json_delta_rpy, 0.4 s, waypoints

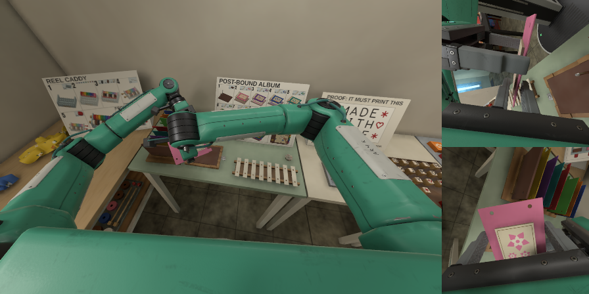R 472 160 969, 45 25 -86, 75 42 51, 99. L 523 130 982, -68 -53 -50, 44 24 -86, 20. Camera 133 6 1391, 64 4 -77, 6 -100 0

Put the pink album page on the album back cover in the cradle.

{"right": {"position": {"x": 0.1, "y": -0.1, "z": 0.1}, "grip": 0.85}, "left": {"position": {"x": 9.9, "y": 5.5, "z": 7.1}, "grip": 0.16}}
